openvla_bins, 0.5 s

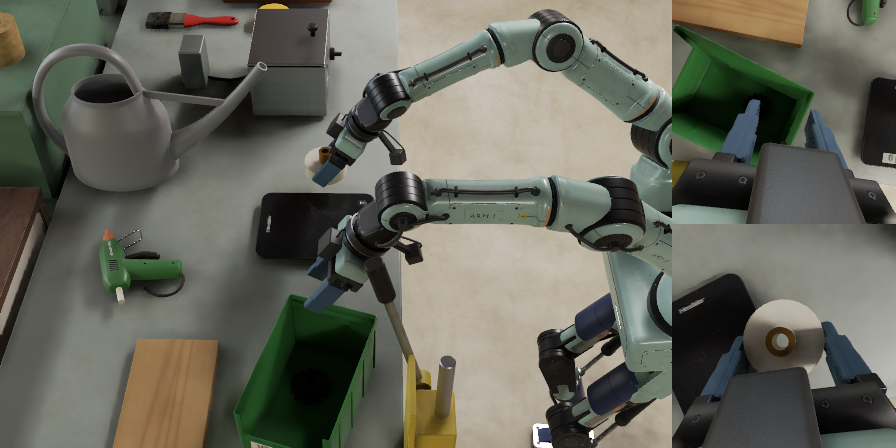R -14 -116 1735, -48 47 74, 30 -70 64, 79. L -28 96 1360, -52 56 64, 5 -73 68, 52. Camera 1262, -2 -68 -73

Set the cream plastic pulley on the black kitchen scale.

115 180 88 127 109 109 187 128 128 128 128 128 128 142
